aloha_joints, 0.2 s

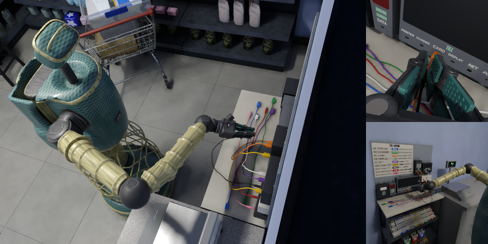R joints 102 24 68 108 23 59 98, 856 108 130, 87 28 -41, 31 -95 1, 10. Torso joints 653. Base. Camera 1036 -681 1503, -31 46 -83, 92 35 -15
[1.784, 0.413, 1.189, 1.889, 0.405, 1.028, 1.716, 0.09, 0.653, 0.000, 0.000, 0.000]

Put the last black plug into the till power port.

[1.759, 0.422, 1.183, 1.899, 0.356, 1.195, 1.797, 0.05, 0.653, 0.000, 0.000, 0.000]
